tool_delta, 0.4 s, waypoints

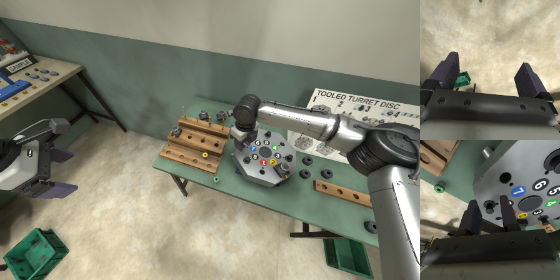R 134 482 311, 9 99 -13, 81 0 59, 33. L -358 330 129, 17 98 11, 54 0 -84, 94. Base. Head 0 55. Camera 625, 0 82 57, 100 0 0

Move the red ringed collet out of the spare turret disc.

R555484535489494444500 L500500500 B500500500 E499500
